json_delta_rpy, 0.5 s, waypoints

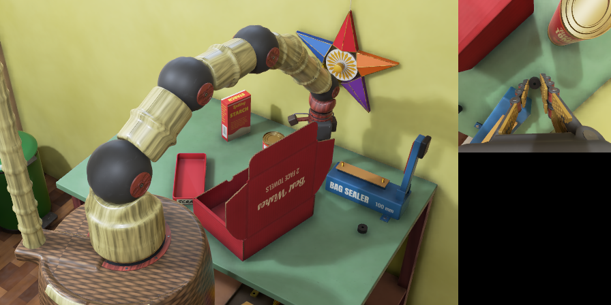R 699 -327 51, -1 2 -100, 94 34 -1, 26. Base. Camera -898 -463 1425, 74 19 -64, 24 -97 -1

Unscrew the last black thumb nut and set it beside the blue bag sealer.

{"arm": {"position": {"x": 0.2, "y": 0.1, "z": -26.9}, "rotation": {"roll": 0.0, "pitch": -0.3, "yaw": -4.2}, "grip": 0.31}, "base": {"forward": -0.1, "left": -0.5, "turn_left": 0.0}}
